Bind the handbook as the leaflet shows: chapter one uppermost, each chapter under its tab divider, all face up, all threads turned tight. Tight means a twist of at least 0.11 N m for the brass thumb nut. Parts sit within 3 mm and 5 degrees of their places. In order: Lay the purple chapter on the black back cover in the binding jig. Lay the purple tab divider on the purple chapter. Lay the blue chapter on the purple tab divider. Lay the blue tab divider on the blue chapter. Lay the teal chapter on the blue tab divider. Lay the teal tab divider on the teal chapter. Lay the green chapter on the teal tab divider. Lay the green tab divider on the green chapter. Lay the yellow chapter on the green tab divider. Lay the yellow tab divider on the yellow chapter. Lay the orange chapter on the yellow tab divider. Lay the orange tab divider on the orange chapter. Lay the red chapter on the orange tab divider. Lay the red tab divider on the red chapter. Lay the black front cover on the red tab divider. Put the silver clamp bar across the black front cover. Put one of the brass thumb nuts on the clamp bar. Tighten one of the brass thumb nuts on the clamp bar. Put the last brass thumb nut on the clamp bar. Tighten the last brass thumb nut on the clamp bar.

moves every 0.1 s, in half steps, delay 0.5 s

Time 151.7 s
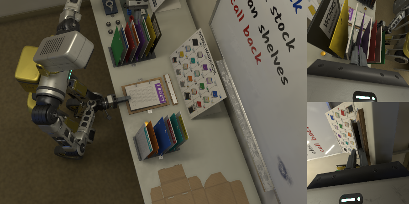C569 R500973425596503527497600499011e432945344 L508924516506568427406479473001e434875550

R494462499514496475500 L531484403
R499452506515496469500 L531488396
R500448507517496465500 L530488394498500501500
R496450505519496464504 L525488395498498504500e559518482
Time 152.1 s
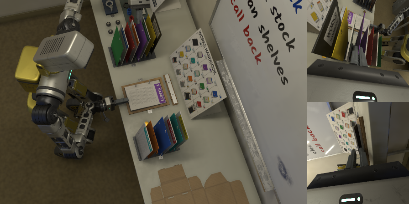C569 R496972420596501528498600500011e429944340 L512916509506568427406479473001e437876549

R490452503517496465500 L516482399498496511500
R486452501517496465500 L506478402497494517500
R482454499517498465500e517500520 L491476405496490525500
R479458495517498465504 L483472409496488532500
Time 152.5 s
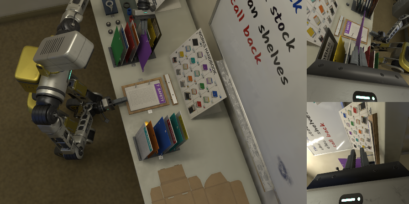C569 R495963421593478529519597511014e431944341 L518913488505568427406479473001e446881547

R474460494517496465500 L478470412496486535500
R471464491517496465500 L477468410494486536500
R470468492517496468500 L477468410494486536500
R474472492514496472500 L479470416495488534500e542496469
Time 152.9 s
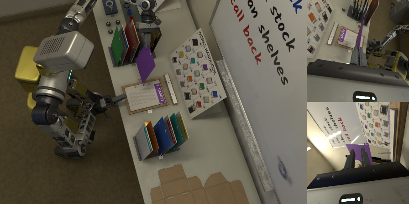C569 R492953421583452527543587524018e434944344 L520909467500567426411467470001e458884542

R484482495510498483500 L486480446496492522500
L495490479497496510500
hold
L500500500
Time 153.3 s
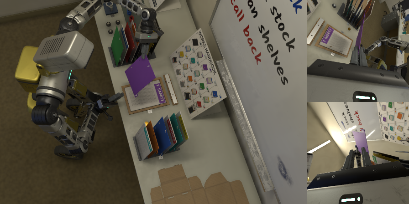C569 R486945419568430522562570535022e436944348 L515902447490563423426444463001e468885536

hold
hold
R516482505500500500497
R531464509500500500492
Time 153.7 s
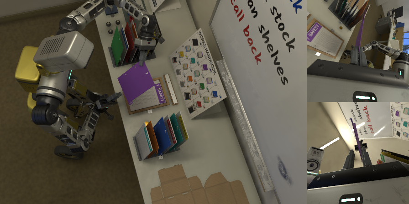C569 R484943419562424519566564539022e436944349 L513900440487561422434436461001e471885533

R537454510
R533458511
R520474508
hold
R502500499
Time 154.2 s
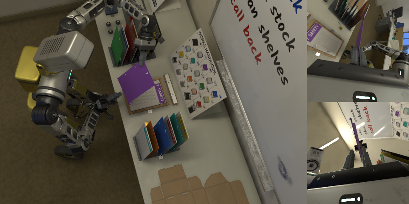C569 R486940419562424519566564539014e438943349 L513900440487561422433436461001e471885533

R500500500500500500486
R500500500
hold
hold
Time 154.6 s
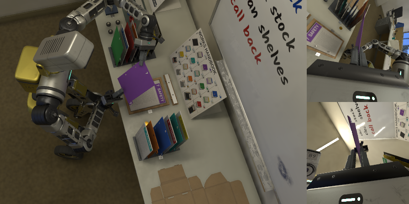C569 R492933421562424519566564539014e441942349 L513900440487561422433436461001e471885533

L500500500500500500514
hold
hold
hold
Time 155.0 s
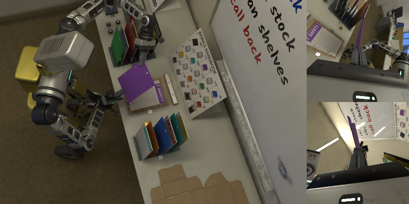C569 R492933421562424519566564539000e441942349 L513900440487561422434436461001e471885533

L501494504
L511468532
R502502499498500501500 L521446556501500502500
R507514500492502513500 L517462544504500502500
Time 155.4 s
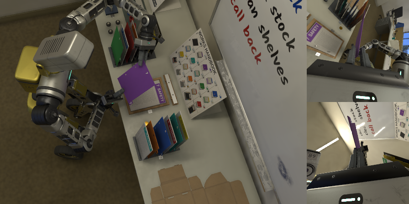C569 R492933421562424519566564539000e441942349 L513900440487561422434436461015e471885533

R512526499488504524500 L508500511508502504500
R513534498485504531500 L503546480515502507500
R514538499483504535500 L504578465521500509500
R514540499483504535500 L505598456525502511500
R514540499483504535500e491496477 L507602455525502511500e542516455
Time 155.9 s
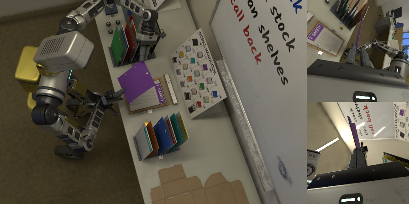C569 R492934421563425520565565538000e440942347 L516892448487561422434436461015e471882534

R514540499483504535500 L509604454525502511500e541516451
R513540498482504533500 L508602457527500510500e540516446
R512540496482504533500 L507604455527500510500
R510540497483504535500 L507602455527502510500
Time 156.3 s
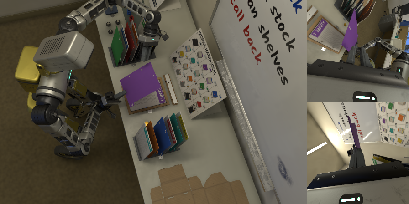C569 R495941421579445525549583528000e436942342 L517903444483569430437438454015e477885528

R512540499483504535500 L507602455527502513500
R510540497483502532500 L508594460525500511500
R508532497487502527500 L503564473516500505500
R506522498490502520500 L502526489
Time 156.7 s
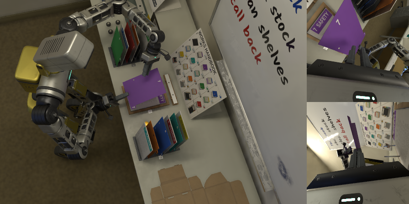C569 R498950420591470528527595515000e434941338 L519926434475580445442442443015e486889516

R503510500495502511500 L502504499502500499500
hold
R500500500500500500500
R500500500
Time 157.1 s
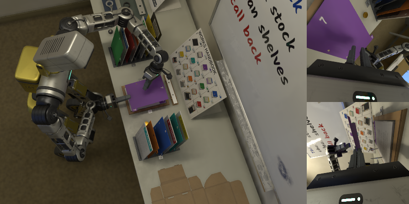C569 R501958420596497528503600502000e432941336 L520946425467586461446449433015e492895501

R498500501 L498496504499500498500
R495500514 L489478525490508490500
R492500526 L480458551481516481500e469482580
R492506526 L475448565478520476500
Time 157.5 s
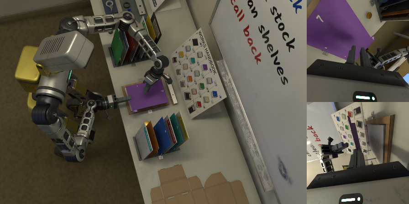C569 R501960420596504527496600499000e432941336 L520948424467587462445450433015e492895500

R493514515 L473448564480520475500
R496520505 L473448562478520476500
R498526501 L473448564478520476500
R500530500 L473448564478520476500
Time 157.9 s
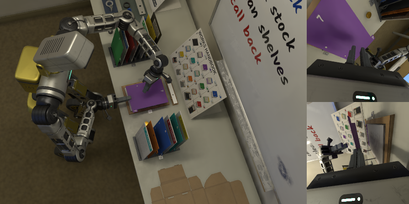C569 R501961422596504527496600499000e432942339 L519945428470586459440450437015e489893509

R500534500 L471448563478520476500
R500536500 L474448563478520476500
R500536500 L474450566480520475500
R500522500 L472456570482516479500
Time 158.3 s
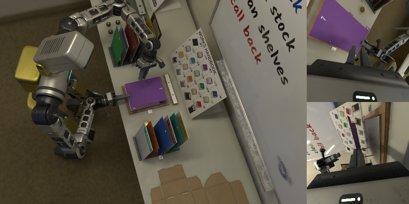C569 R499964424596504527496600499000e432944341 L513933442480584449423454455015e477890527

L469466577484510482500
R500500500 L469478584488504487500
L470488591490498490500
L470496598491494491500
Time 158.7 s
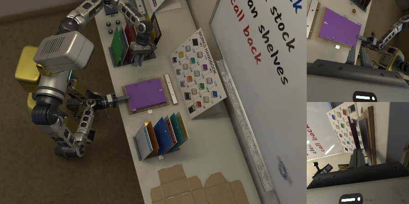C569 R500971425596504527496600499000e431945344 L507922455487578439410464474015e461885540

L468502602494490492500
L468506605495488494500e412466505
Re509498499 L468508602495490496500e423478499
L470512596496492498500
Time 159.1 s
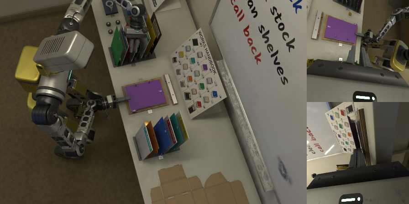C569 R500973425596504527496600499000e431945344 L501916473493572431405474482015e441878549

L472516584499496498500
L481514559
L489510533500500500500
L497506512
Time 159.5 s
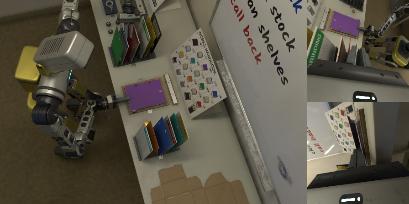C569 R499973425596504527496600499000e431945344 L494916495502569428405478476015e421871550

L498502504
hold
hold
L498522497
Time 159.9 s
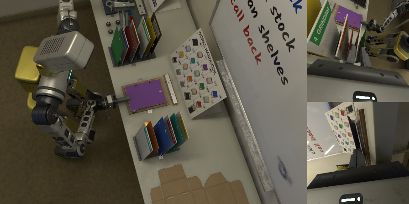C569 R499973425596504527496600499000e432945344 L489919510505568427406479474015e415869549

L494542495
L490552493
L490548493
L495530496
hold
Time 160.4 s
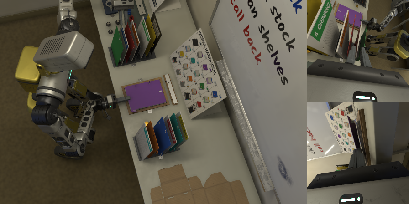C569 R500973425596504527496600499000e432945344 L489920511505568427406479474015e415868549

hold
R500500500500500500510 L498500501500500500485
R500500500500500500509
L500500500
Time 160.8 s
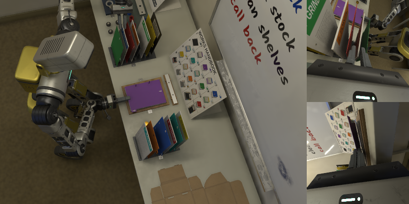C569 R500973425596504527496600499000e432945344 L487930509505568427406479474015e416869550

hold
R498500497 L503496498
R487500485 L511470487
R474498472500500497500 L521442475
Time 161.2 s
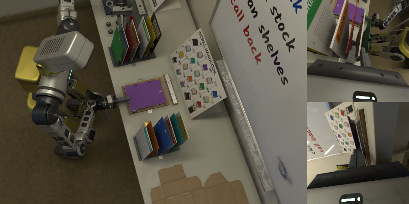C569 R500973425596504527496600499010e432945344 L486930510505568427406479474004e416869550

R476486473504498492500 L530438449
R484474485508498484503 L532450425
R494462499513498473500 L536458410
R501454504517496468503 L536458403
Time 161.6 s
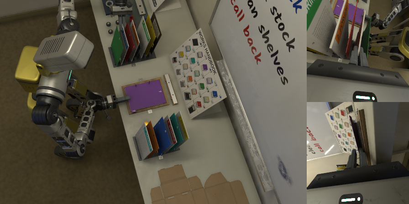C569 R498973423596504527496600499009e431945342 L487928509505568427406478474004e416869550

R500448507517496465500 L537460401
R496450505517496465503 L536462403498498501500
R491452504517496465500 L533466407497496507500
R487454502517496465500 L531470410498494514500
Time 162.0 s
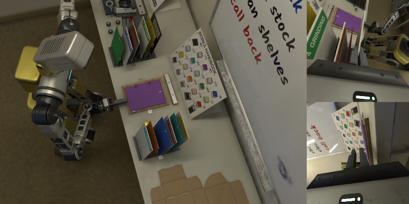C569 R495968420596492528507600504012e429944339 L494917494505568427406479474004e421871550

R483456500519496464500 L529474417495490524500
R479458495519496464504 L527476421495488531500
R475460493517496465500 L526480424495488534500e584516466
R471464491518496467500e514498519 L526480424494486536500e581510458
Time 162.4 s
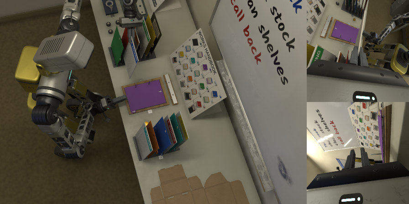C569 R494957421589465529532593517017e432944342 L501909474504568427407477473004e437876549

R471468491517496468500 L526480424494486536500
R474474492514498472500 L524482428495486534500
R485484496508498484500 L518486447496490525500
R494494499503500493503 L510490470498494514500
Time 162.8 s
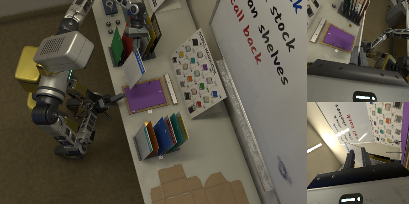C569 R490948420576440525553579530021e434945346 L507904456496566425416457467004e456882543

L505496489
R500500500 L500500497498498501500
L500500500498500501500
hold
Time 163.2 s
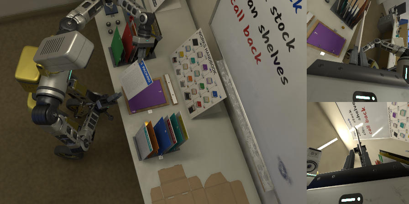C569 R484943419563424519566564539021e436944349 L513900442487562422431438462004e470884534

hold
hold
R515482504500500500495
R530462508500500500489
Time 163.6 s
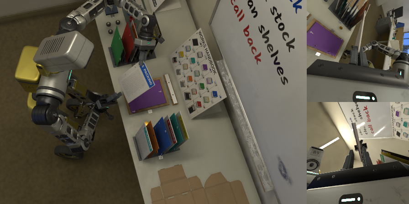C569 R484943419562424519567564539024e436944350 L513900440487561422434436461004e471884533

R537452510
R533458511
R520474508
R507490503
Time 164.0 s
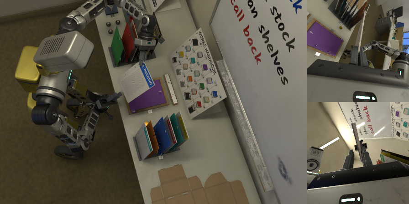C569 R485941419562424519567564539019e437944349 L513900440487561422434436461004e471885533

hold
R500500500500500500486
hold
hold
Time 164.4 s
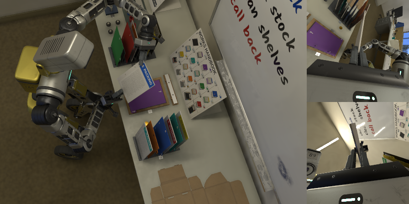C569 R492933421562424519567564539013e441942348 L513900440487561422434436461004e471884533

hold
L500500500500500500511
hold
hold
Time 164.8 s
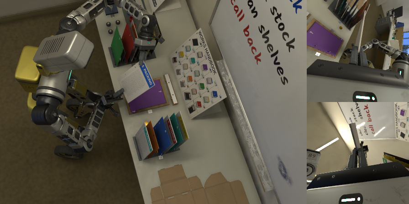C569 R492933421562424519567564539003e441942348 L513900440487561422434436461004e471884533

hold
L501496504
R502500499500500500500 L511470532
R502502499500500503500 L521446556
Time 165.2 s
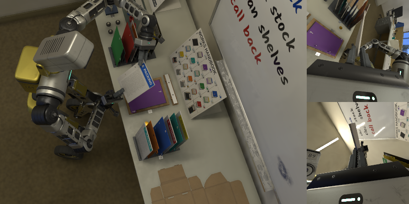C569 R492933421562424519566564539003e441942348 L513900440487561422434436461015e471884533

R506514501494502512500 L517462544504500502500
R510526500488502524500 L507500513508500504500
R514534499485504531500 L503546480515502507500
R516538498483504532500 L506578464521502509500
R514540499483504535500 L508596457525502511500e537514463
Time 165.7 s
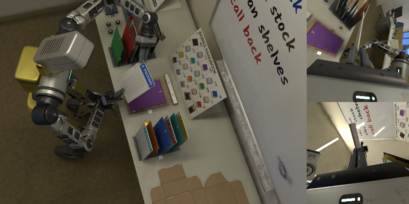C569 R492933421563425519566565538003e441942348 L515894446487561422434436461015e470883534

R514538499483504535500 L507602455525500511500e540514456
R513538498482504533500 L507602455527500510500e541518451
R513540498482504533500 L507604455527502510500e542518445
R513540498485504533500e494498485 L507602455525502511500
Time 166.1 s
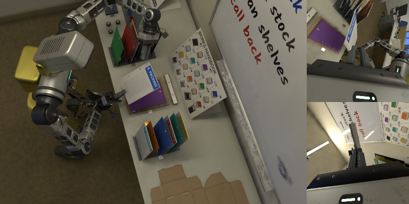C569 R495940421577442525551581529003e437942343 L517901445483568428436437456015e475884530

R512538499485504533500 L507600455525500511500
R510540497483504532500 L507602455527500510500
R509540496483504532500 L507596458527502510500
R508532497487502527500 L503562473517502507500
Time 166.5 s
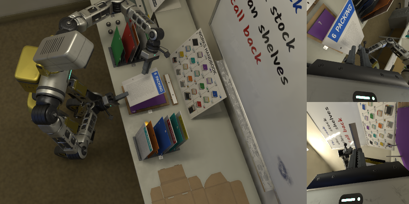C569 R498949420590467528529594516003e434942339 L518923435476579443441442444015e483887520

R506522498491502519500 L502528489507500503500
R503510500494500509500
hold
hold
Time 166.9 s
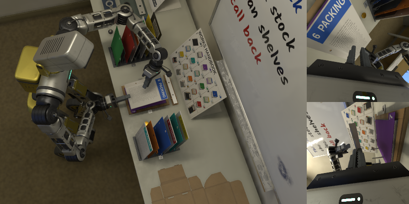C569 R500957420596494528505600504003e432942337 L520944426468586459445448434015e491893503

hold
R497500512 L516466471491504487500
R493500527 L531432440482510476500
R492506526 L536418427479514471500
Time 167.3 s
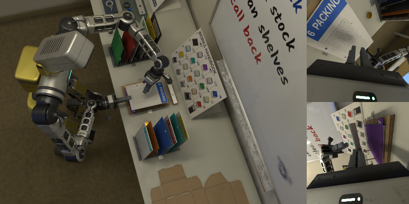C569 R501960420596505528495600499003e432941336 L520948424467586462446450433015e492894500

R495514514 L536426430478512469500e513472473
R499520506 L532436435478512469500
R500524503 L529444442478512469500
R498530501 L528454447479512471500
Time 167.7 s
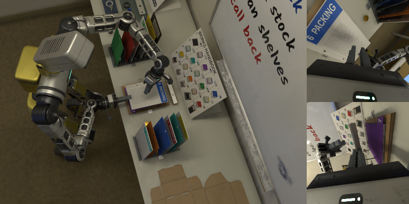C569 R501960423596505527496600499003e432942339 L523941418473587458439451438015e493892498

R500532500 L525462450479512471500
R500534500e503502510 L524464451478512469500
R500532500e504502509 L524466451479512471500
R502520499 L524472448480512472500
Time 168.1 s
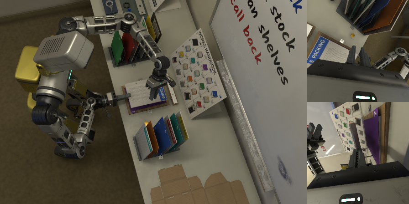C569 R500964425596504528496600499003e432944341 L530927404488583446423458452015e496887493

L522480445482510476500
L518490447487506482500
L513500453492504489500
L507504473
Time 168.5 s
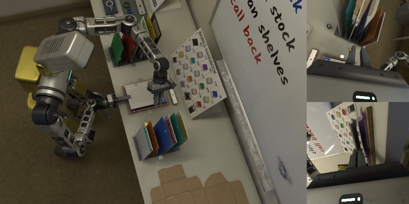C569 R500971425596504528496600499003e432944343 L536919394500575434411469465015e496888489

hold
hold
L500500500
L500502497
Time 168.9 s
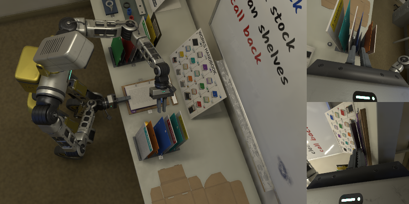C569 R500972425596505528496600499003e432945343 L540916383505568427406479473015e497890482

L500512490
L500524483
L499530478e498508484
L500530476e497508482
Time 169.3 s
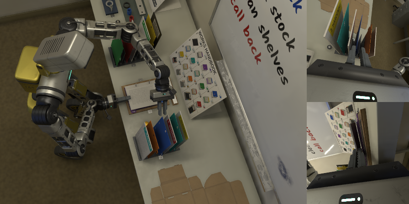C569 R500972425596505528496600499003e432945343 L540917381506568427406479473015e497890481

L500530476e498508480
L499528478
L499518486
hold
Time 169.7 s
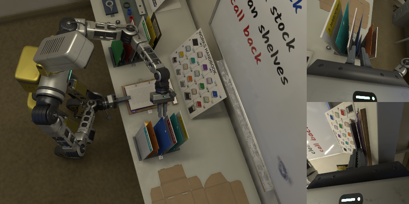C569 R500972425596505528496600499003e432945343 L540921378506568427406479474015e497891478

hold
R500498500500500500510 L501498502499500498485
R500498500500500500508
R500500500 L500500500
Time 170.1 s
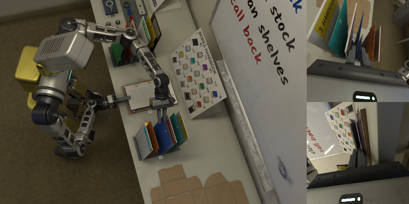C569 R500972425596505528496600499003e432944343 L540926374506568427406479474015e497893474

hold
R496500498 L498496501
R484500485 L501470514
R474496472500500497500 L503446532
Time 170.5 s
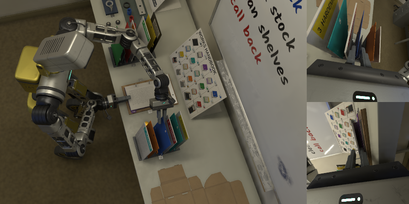C569 R500972425596505528495600499011e432944343 L540926374506567426406480474001e497893474

R476486473503500490500 L496446560
R484474485510498483503 L485464585
R493464497514498475500 L480476601
R499454506517498468500 L475482605500500503500e476496604
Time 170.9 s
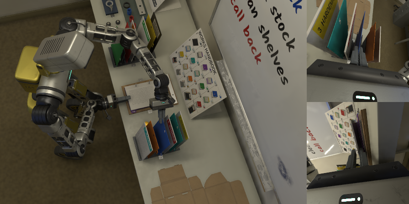C569 R499972423596505528496600499011e431944342 L540924375506567426406480474001e497892475

R499450508517496465500 L473484606e470494601
R496452505517496465504 L471482603499500506500
R491454504517496465500 L468480595498498511500
R486454501517496465500 L463478586499494518500
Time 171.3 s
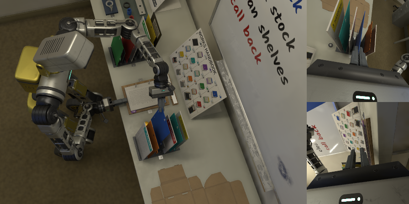C569 R495967420595492529507600505014e429944339 L538915391507567426406480473001e496890492

R482456499517496465500 L459476577497492527500
R479458495519496464504 L455474567495490534500
R474462494519496464500 L454474563494488536500
R470464492517496465500 L454472563495488538500
